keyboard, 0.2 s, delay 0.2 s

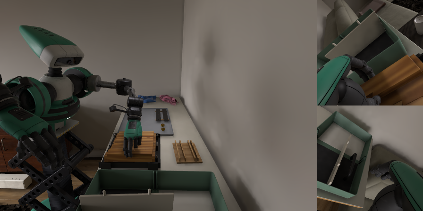R -296 269 419, -1 100 0, 98 1 -19, 96, tips 15 -12 123, 21 106 124, 4 106 125, -13 107 122, -28 104 102. L -125 447 741, -1 100 -1, 1 1 100, 33, tips 15 -23 124, 24 -71 126, 6 -71 125, -10 -42 56, -22 -42 51. Base. Camera 566, 0 30 95, 100 0 0

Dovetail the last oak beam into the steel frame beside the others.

L> f4 x15
